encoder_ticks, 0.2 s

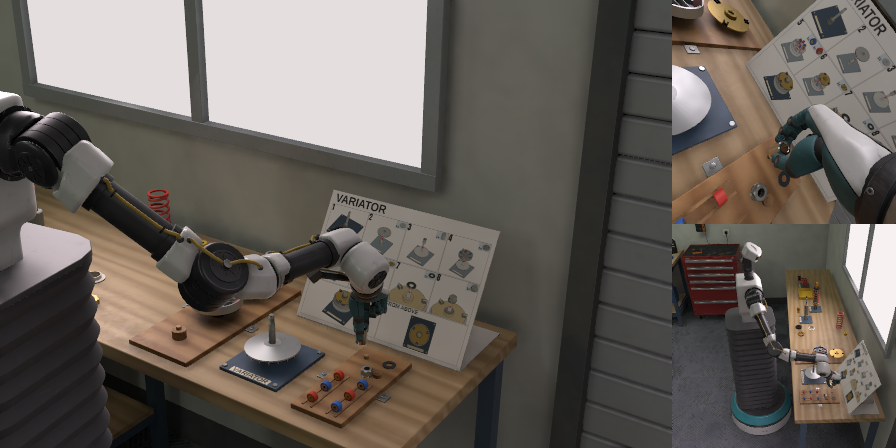R joints 15 46 66 70 -60 -47, 456 -534 78, 0 -1 -100, 93 38 0, 16, tips 16 28 124, 23 59 125, 6 61 125, -10 40 61, -21 39 55. Torso joints 439. Base. Camera -1043 -1230 1028, 82 41 -40, 45 -89 0
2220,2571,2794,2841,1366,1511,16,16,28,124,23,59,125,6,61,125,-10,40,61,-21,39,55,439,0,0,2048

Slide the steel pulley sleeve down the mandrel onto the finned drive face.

2093,2645,2999,2870,1386,1648,2,17,43,120,22,52,122,6,53,122,-10,40,58,-21,39,54,439,0,0,2048
